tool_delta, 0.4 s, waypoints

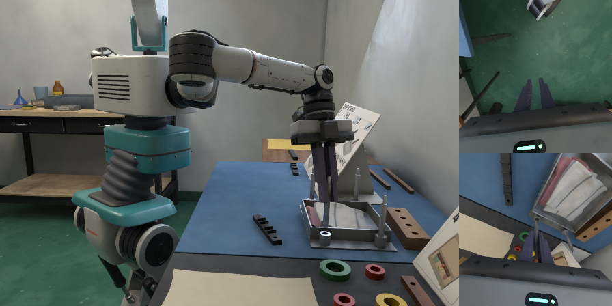R 214 262 717, 8 94 -33, 97 0 23, 11. L -281 250 1512, -5 97 24, -98 0 -18, 19. Base. Camera 1180, 0 23 97, 100 0 0

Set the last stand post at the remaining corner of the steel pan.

R507501514500500500489 L500500500 B500500500
